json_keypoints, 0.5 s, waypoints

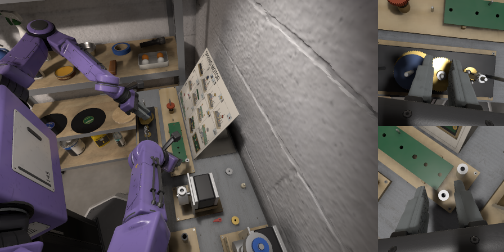R 473 -101 95, 44 23 -87, 45 -89 -1, 36. L 460 154 107, 45 -19 -87, -38 -92 0, 23. Base. Camera 374 -417 721, 29 54 -79, 87 -49 -2
{"right": {"points": [420.0, -129.2, 199.0, 460.5, -76.1, 95.4, 486.1, -126.5, 95.0]}, "left": {"points": [406.1, 177.0, 212.3, 451.4, 134.3, 107.4, 468.1, 174.4, 107.3]}, "base": [0.0, 0.0, 0.000]}

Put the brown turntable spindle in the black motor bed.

{"right": {"points": [420.1, -129.1, 199.1, 460.6, -76.6, 95.3, 486.0, -126.1, 95.1]}, "left": {"points": [506.0, 198.3, 239.3, 554.7, 156.7, 134.3, 568.9, 208.3, 134.1]}}
